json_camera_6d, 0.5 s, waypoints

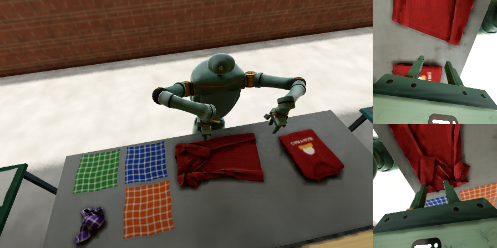R 105 70 1066, 2 63 78, 7 78 -63, 42. L 520 22 1095, 4 61 79, -6 -79 62, 53. Base. Camera 1955, -4 -62 -78
{"right": {"position": [0.105, 0.070, 1.066], "rotation": [0.997, -0.069, 0.026, 0.070, 0.777, -0.626], "gripper": 0.042}, "left": {"position": [0.520, 0.022, 1.095], "rotation": [-0.997, 0.073, -0.002, -0.059, -0.786, 0.616], "gripper": 0.053}, "base": [0.000, 0.000, 0.000]}

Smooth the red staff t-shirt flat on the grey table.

{"right": {"position": [0.101, 0.096, 1.102], "rotation": [0.994, -0.100, 0.041, 0.103, 0.773, -0.625], "gripper": 0.039}, "left": {"position": [0.499, 0.112, 1.138], "rotation": [-0.998, 0.053, 0.017, -0.031, -0.785, 0.619], "gripper": 0.081}, "base": [0.000, 0.000, 0.000]}
